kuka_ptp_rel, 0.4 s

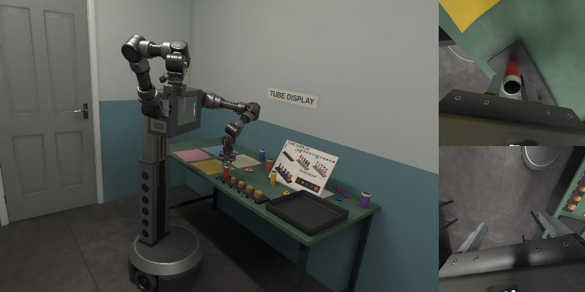R joints -6 147 8 96 -79 56 109, 385 -503 1372, 0 0 -100, 0 100 0, 110. L joints 85 18 -120 122 -65 -20 118, 365 152 880, 0 0 -100, 96 30 0, 35. Torso joints 824. Base. Camera 1148 -1592 1636, -42 86 -30, 89 46 7

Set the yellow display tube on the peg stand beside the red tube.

R: PTP_REL {A1 0.06, A2 -0.02, A3 -0.01, A4 0.05, A5 -0.01, A6 -0.01, A7 0.01}
L: PTP_REL {A1 0.00, A2 -0.01, A3 0.00, A4 0.05, A5 -0.02, A6 -0.03, A7 0.06}
L: GRIP(65.8)
